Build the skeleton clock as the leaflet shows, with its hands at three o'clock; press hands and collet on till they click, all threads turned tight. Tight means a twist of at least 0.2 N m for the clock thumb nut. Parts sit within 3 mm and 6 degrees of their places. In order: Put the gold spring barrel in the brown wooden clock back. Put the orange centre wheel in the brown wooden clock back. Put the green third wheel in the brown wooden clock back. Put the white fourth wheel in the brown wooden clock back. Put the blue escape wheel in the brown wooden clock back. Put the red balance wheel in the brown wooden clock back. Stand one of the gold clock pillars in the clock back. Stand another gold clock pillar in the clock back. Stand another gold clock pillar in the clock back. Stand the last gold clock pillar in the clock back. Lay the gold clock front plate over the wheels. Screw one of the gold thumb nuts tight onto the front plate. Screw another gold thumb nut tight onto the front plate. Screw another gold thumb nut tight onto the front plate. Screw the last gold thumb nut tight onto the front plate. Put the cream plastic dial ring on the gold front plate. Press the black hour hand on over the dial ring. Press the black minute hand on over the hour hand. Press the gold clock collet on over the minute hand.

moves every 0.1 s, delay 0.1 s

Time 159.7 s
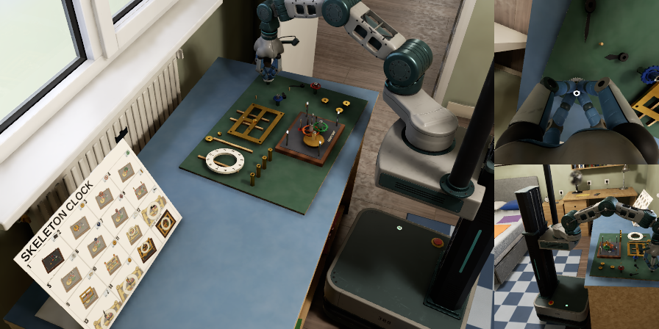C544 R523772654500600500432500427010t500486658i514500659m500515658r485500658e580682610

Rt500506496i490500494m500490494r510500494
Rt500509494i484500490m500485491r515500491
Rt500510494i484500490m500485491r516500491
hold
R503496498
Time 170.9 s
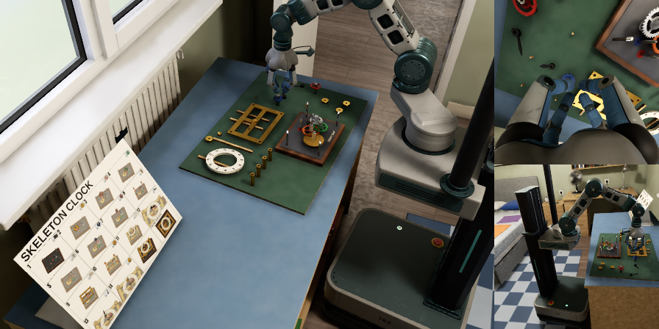C544 R532760617501600499434500425018t500482658i519500657m500519657r482500658e595658591

R493502508501499501500
hold
hold
hold
hold
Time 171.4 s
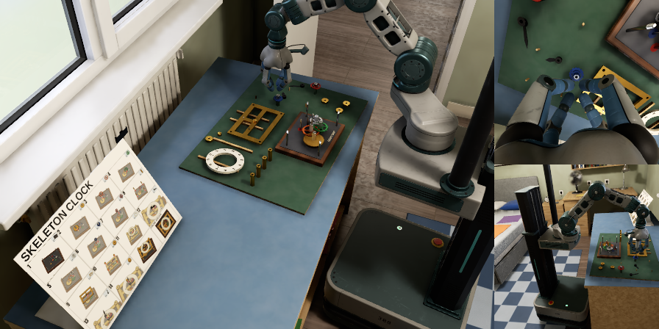C544 R529761620500600500434500424018t500482658i519500657m500519657r482500658e591662593

R504505499t500498500i501500500m500501500r498500500
R507510499
R509518499
R509522499
R507521498
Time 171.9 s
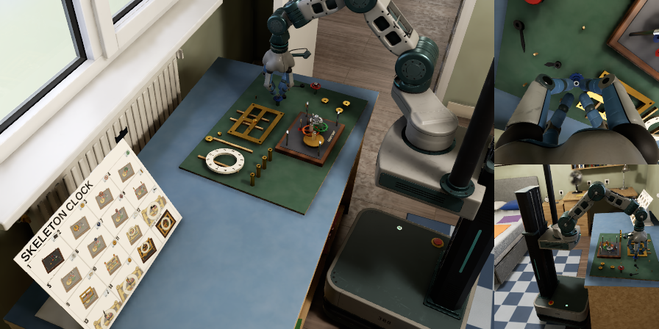C544 R531767621500600500434500425021t500480658i520500657m500520657r480500658e592663594

R504515498
R502508499
hold
hold
hold
Rt500505500i495500500m500495500r506500500
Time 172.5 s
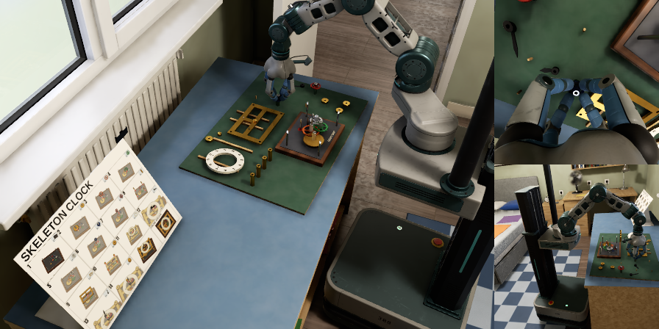C544 R532772621500600500434500425021t500480658i520500657m500520657r480500658e590665595

hold
Rt500506500m500495500r506500500
Rt500506500i495500500m500495500r506500500
Rt500506500i495500500m500495500r501500499
Rt500502499i499500499m500498499r504500498
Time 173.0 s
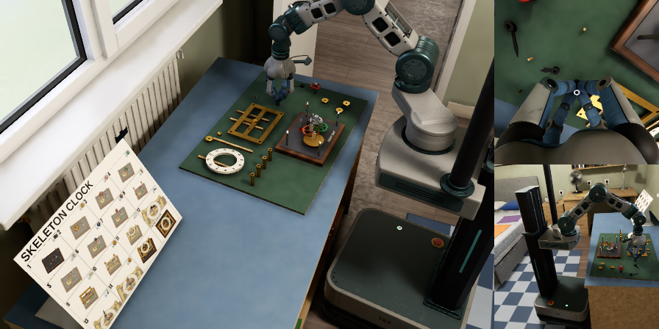C544 R532772621500600500434500425011t500485658i515500658m500515658r485500659e590665595

Rt500505496i495500496m500494496r508500495
Rt500507495i491500494m500490493r511500494
R501499498t500505497i494500497m500493496r507500497
R501495498r506500498
R501488498i494500497
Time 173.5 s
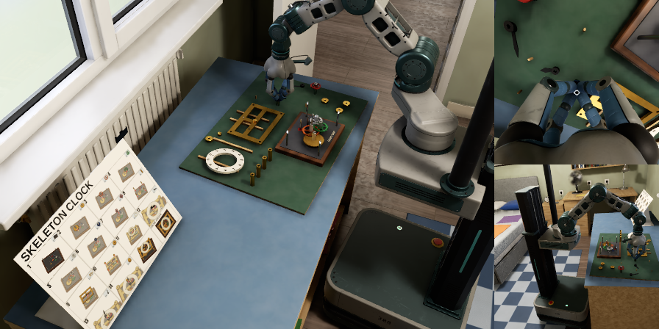C544 R532771621500600500434500425009t500487657i514500657m500514657r487500657e590665595

R502480499i493500497m500493497r507500497
R505475493t500505498
R512473483500499500500i492500496m500492496r508500496
R518476473500498500500t500506497m500491495r509500496
R523482466500497500500i491500496
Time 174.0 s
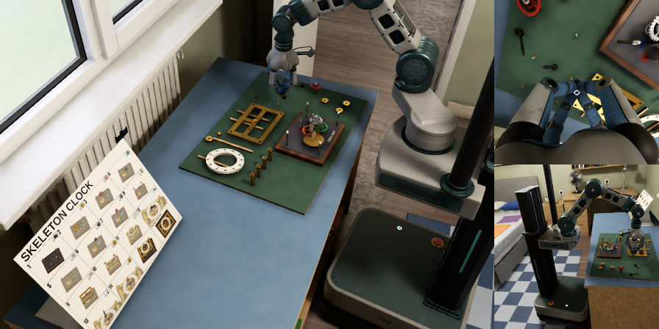C544 R535760616500600500435500424008t500487657i514500657m500514657r487500658e596659591

R526486462500497499500
R526487460500497499500
R526487460499497500500
R526487459499497500500
R525488462499497499500
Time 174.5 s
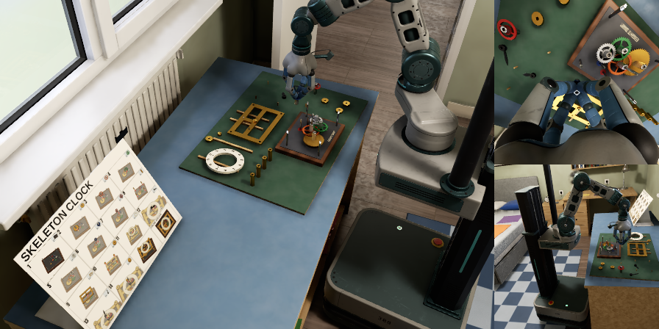C544 R548752596499600500439500420008t500487657i514500657m500514657r487500658e610649582

R522490466
R517496474499498499500
R510503485t500504498i493500497m501492497r507500497
R504506493i494500497m501493497r506500497
Rm501494497
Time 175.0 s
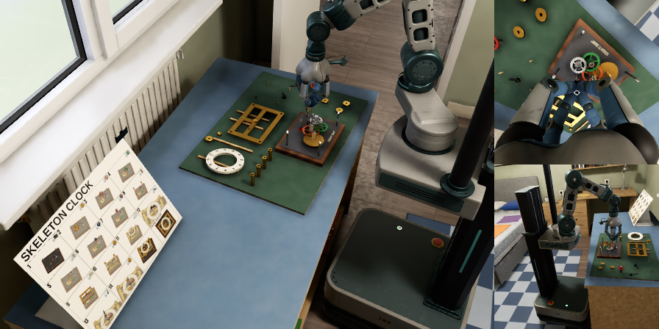C544 R556750583500600500442500419008t500487657i514500657m500514657r487500658e620645577

Rt500504498m501493497
Rm501493497
hold
R501502500
R501505500
R500507501
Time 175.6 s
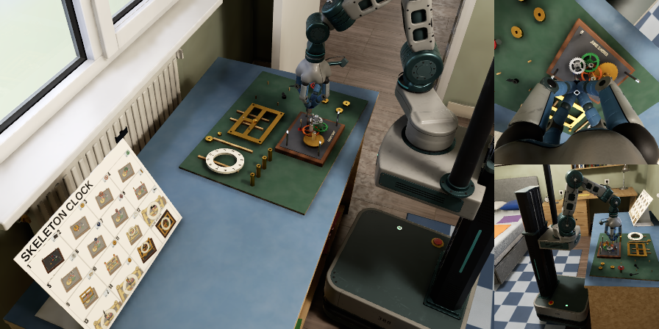C544 R556751583500600499442500419009t500487657i514500657m500514657r487500658e620645577

R500508501
R501509500
R501509499
R501512499e482511505
R502518499e479511505
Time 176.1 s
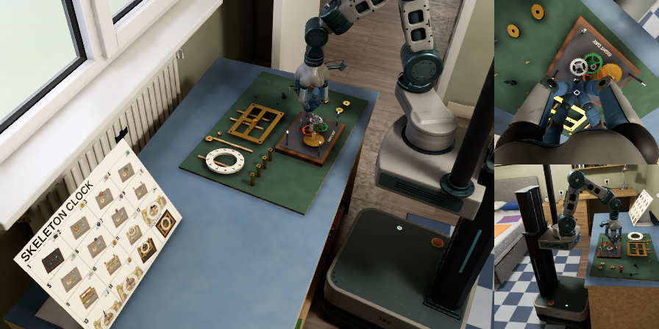C544 R556755584500600499442500419009t500487657i514500657m500514657r487500658e617646577

R502521500501500501500i493501496m501492496
R501522499i492501496m501492496r507501497
R501518499t500505498m501491495r508501496
R502512499i491501496m501490495r509501496
R501507499m501490495r509501496
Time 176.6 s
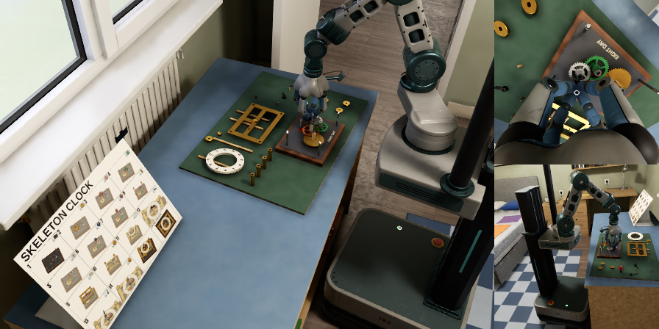C544 R556765584500600500442500418008t500487657i514500657m500514657r487500658e611649578

Rt500503499i494501497m501493497r505501498
Rt500504498i493501496m501493496r506501497
Ri492501496m501492496r507501497
R502502499t500505497i491501495m501491495r508501496
Rt500502499i496500498m501495498r504500498
Rt500500501i500500501m500500501r499500500
Rt500498500i502500500m500502500r498500500
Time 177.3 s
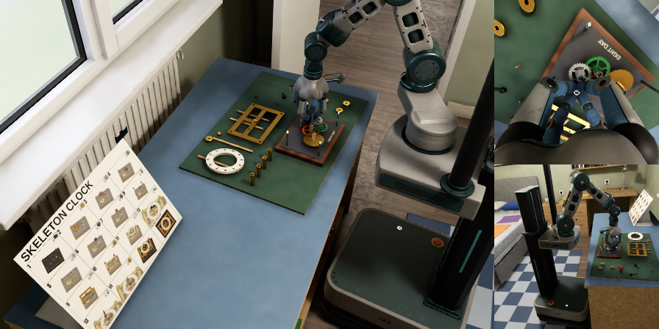C544 R556766584500600500442500419008t500487657i514500657m500514657r487500658e610649578

Rt500496500i504500500m500504500r495500500
Rt500488500i511500500m500511500r488500500
Rt500481500i519500500m500519500r480500500
Rt500486500i515500500m500519500r486500500
Rt500494500i511500500m500511500r493500500
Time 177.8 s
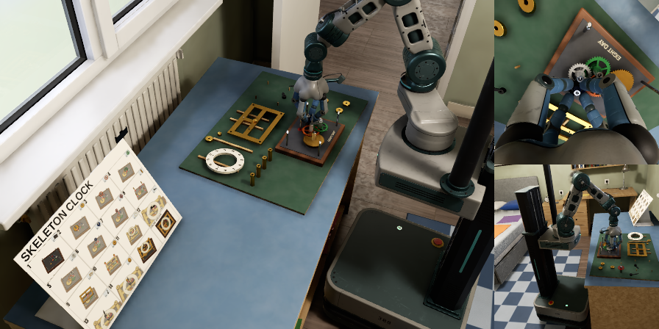C544 R556767584500600500442500419028t500476658i524500657m500523657r476500658e610649578

Ri504500500m500505500
R501500499
Ri501500501
R501500499m500499500
R501499499
R501496499m500498501
R501491499m500497501
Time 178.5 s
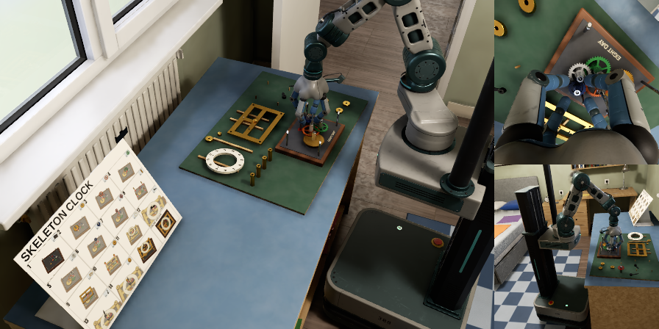C544 R556766584500600500442500418045t500469658i532500657m500533657r469500658e610649578

R502485499i498500500m500497500
R502480505500503500500
R504476516500507500500
R506481529500510500500
R508492540500512500500
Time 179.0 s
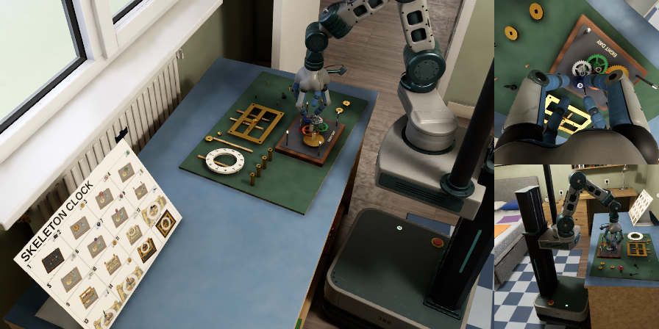C544 R556758587500600500438500421042t500469658i531500658m500531658r469500658e616647578

R509502547500513499500
R509505549500513500500
R509504549500513500500
R510504549501512500500
R509505548501512500500
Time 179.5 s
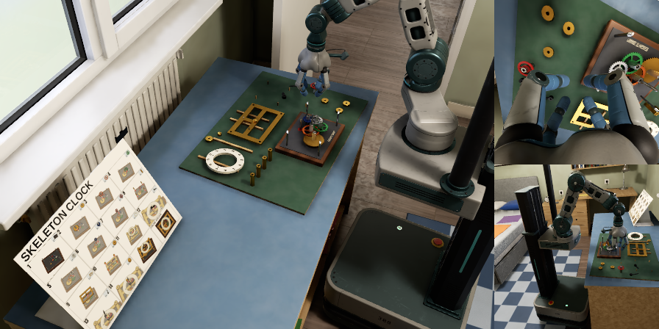C544 R560756611500600499422500437042t500469658i530500658m500530657r469500658e618648586

R509505548501513500500
R509504546501512500500e487520528
R509504541501511501500e488519527
R507506530501509501500
R503509516501506500500
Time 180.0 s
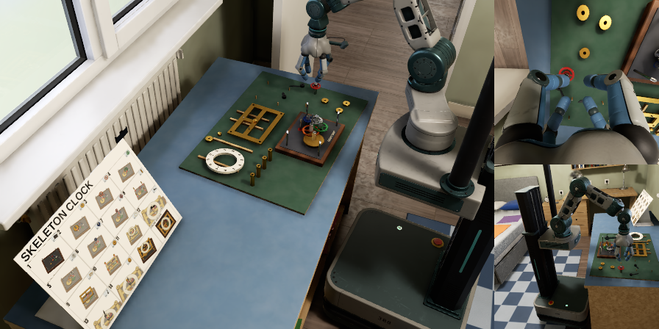C544 R564759636500600500410500456042t500469658i530500658m500530657r469500658e616654598

R501509505
hold
hold
R501500499
hold
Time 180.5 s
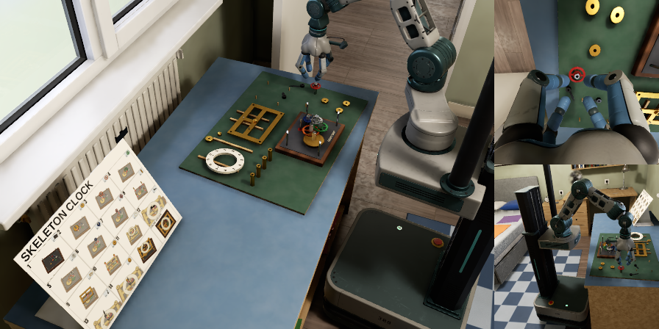C544 R564761641500600500408501461042t500469658i530500658m500530657r469500658e615656600

R503503498t500498500i502500500m500502500r498500500
R506508497
R508516495
R509523495
R507524496500501501500
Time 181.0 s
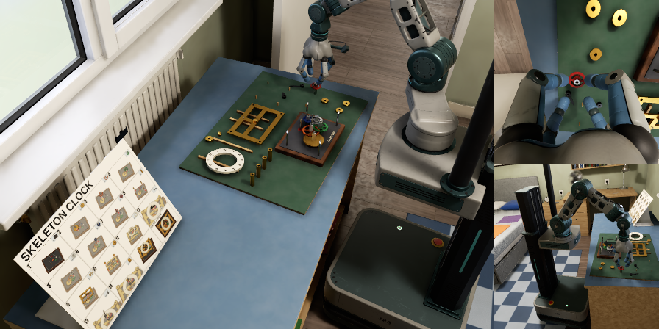C544 R566766640500600500408501461045t500468658i532500658m500532657r467500658e615656601

R505521498
R502513499
hold
R501501499
hold
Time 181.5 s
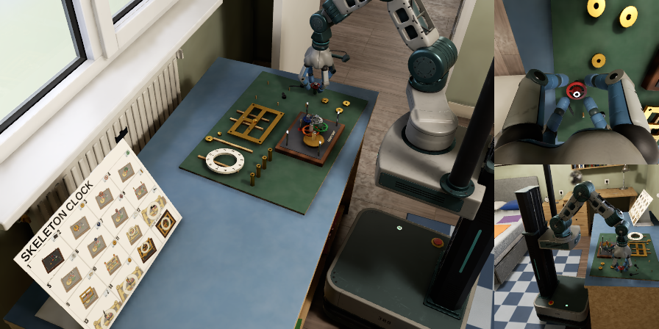C544 R567773639500600500408500461046t500468658i532500658m500532657r467500658e613659603

hold
Rt500505500i495500500m500495500r506500500
hold
Rt500506500i495500500m500495500r506500500
Rt500506500i495500500m500495500r506500500
Rt500506500i495500500m500495500r506500500
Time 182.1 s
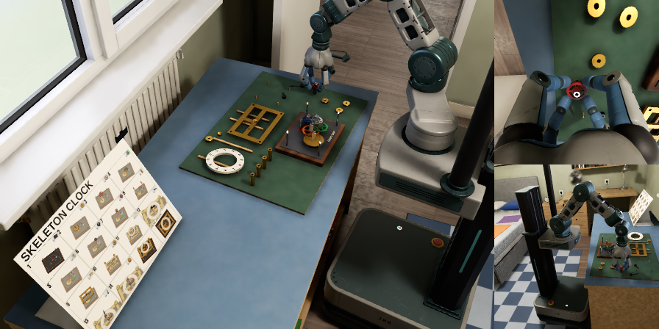C544 R568773639500600500408500461036t500473658i528500658m500528658r473500658e613659603

Rt500501499i498500499m500498499r503500499
Rt500504498i493500497m500493497r507500497
Rt500507496i489500495m500488495r511500494
Rt500509496i487500494m500487494r513500494
hold
R501499499t500507497
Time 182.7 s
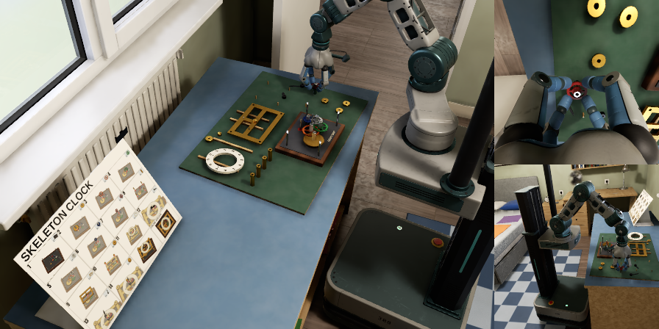C544 R568773639500600500408500461032t500475657i526500657m500526657r475500657e613659603

R501495499
R501488499
R501480499
R499475492500502500500t500503499i495500498m500495498
R495472479500507500500t500502500i498500500m500498500r503500499
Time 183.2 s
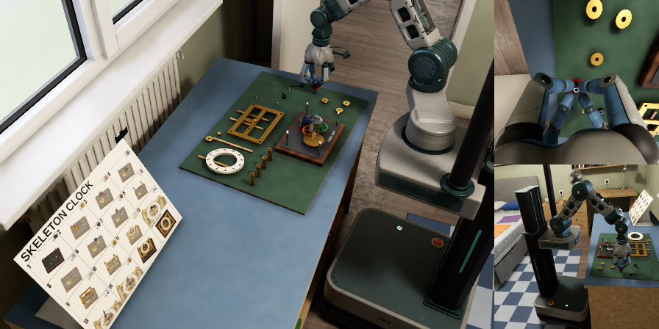C544 R568768639500600500408500461016t500481654i516500653m500516653r485500653e615657601

R491473466500510500500t500498503i505500505m500505505r496500505
R489478458500512499500t500498503r495500505
R487482454499512499500t500500502i503500504m500503504r497500504
R488485458499511500500t500503501i499500502m500499502r502500502
R494492475t500504500i496500500m500496500r504500500
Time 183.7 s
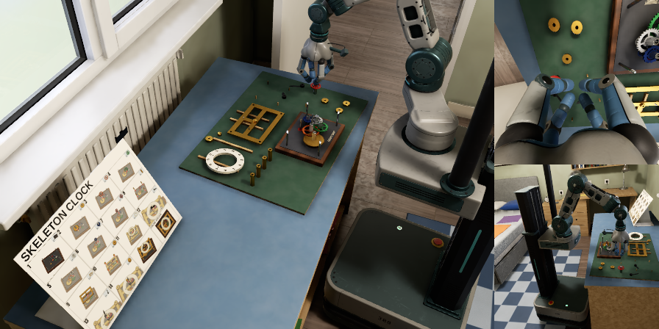C544 R562756622500600501402500478020t500480657i519500657m500519657r482500657e618649590

Rt500504500i495500500m500495500r505500500
R501501500t500505500i495500500m500495500r505500500
Rt500505500i495500500m500495500r505500500
R501500499500500500500t500505500i495500500m500495500r505500500
Rt500505500i495500500m500495500r506500500
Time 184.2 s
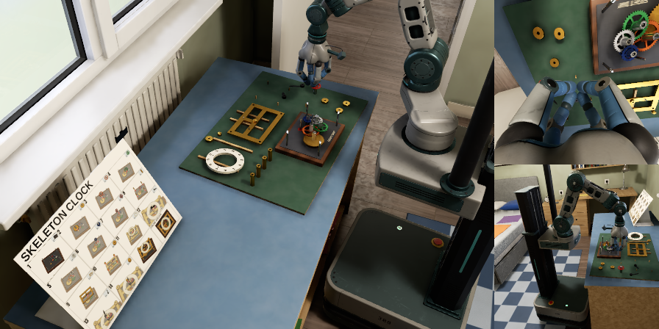C544 R561753616500600500401500483008t500487658i513500658m500514658r488500658e619648587

Rt500506500i494500500m500494500
R502502502500501500500t500489499i511500499m500511499r488500499
R503504508500502500500t500481499i519500499m500518499r480500498
R506507520500504500500
R509511533500507500500
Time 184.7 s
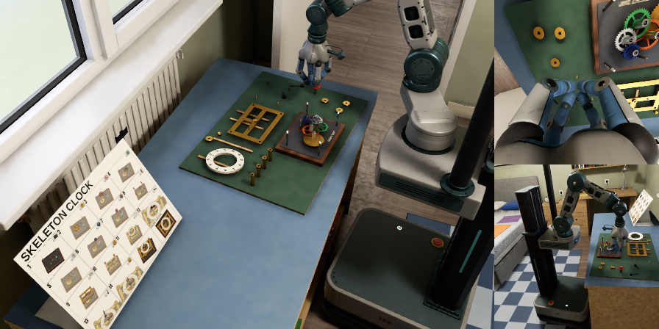C544 R561754618500600500401500485020t500480658i519500658m500519658r482500658e618648588

R510513542500509500500
R510514544500509500500
R508512537501508501500
R506509525501506501500
R504504513
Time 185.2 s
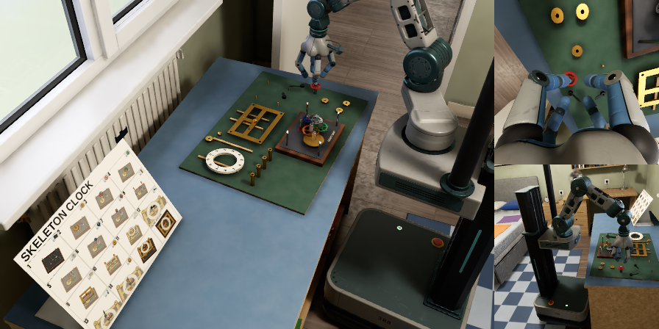C544 R565760638500600499400500499041t500470658i530500658m500530658r469500657e615653599

R502502505
hold
hold
hold
R504505496t500498500i502500500m500502500r498500500
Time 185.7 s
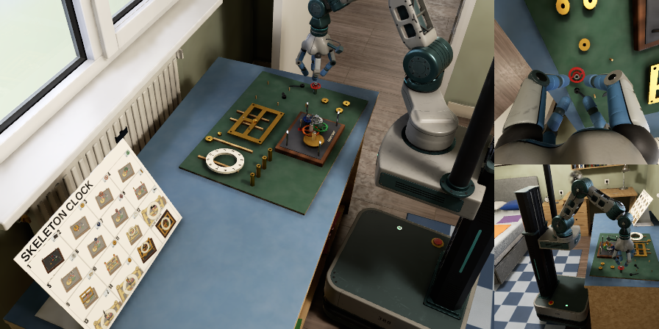C544 R565762642500600500400500502041t500470658i531500658m500530658r469500657e614654601

R506512494
R507521493
R506526494
R504524496
R503518498
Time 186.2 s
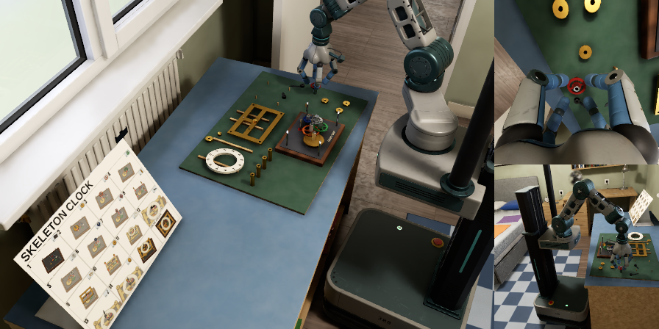C544 R568771639500600500400500501045t500468658i532500658m500532658r468500658e613656602

R502510499
R501503499
hold
hold
Rt500506500i494500500m500494500r505500500
hold
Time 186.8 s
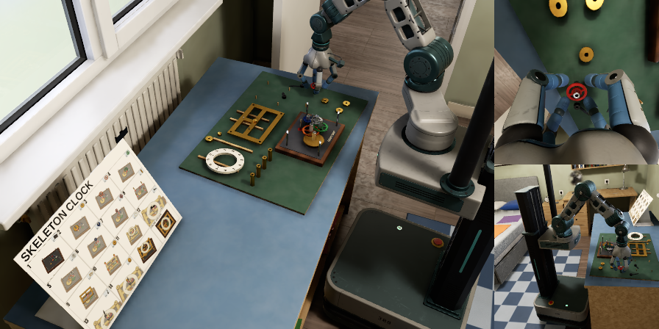C544 R568774639500600500400500502045t500468658i532500658m500532658r468500658e611658603

Rt500507500i494500500m500494500r505500500
Rt500507499i494500499m500493499r505500500
Rt500502499i494500499m500498499r505500500
Rt500503499i496500499m500495498r503500499
Rt500506497i492500496m500490495r508500496
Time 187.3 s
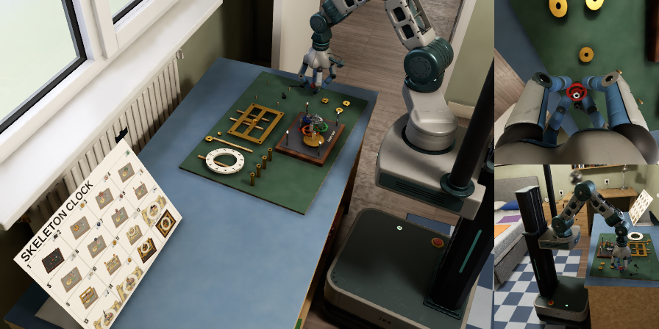C544 R568774639500600500400500502034t500474658i526500658m500527659r473500658e611658603

Rt500510496i488500494m500485494r512500494
Ri487500494m500485494r513500494
R501497499r512500495
R501492499
R501484499
